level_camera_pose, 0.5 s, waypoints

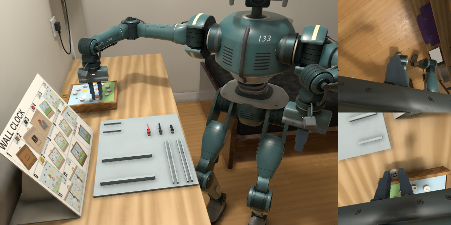R -309 585 1104, 0 100 0, -99 0 -14, 18. L 352 542 692, 0 100 1, -83 0 55, 0. Base. Camera 690, -1 52 85, 100 3 0
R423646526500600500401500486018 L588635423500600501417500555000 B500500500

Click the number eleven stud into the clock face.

R396649550500600500401500486000 L588635423500600500417500555000
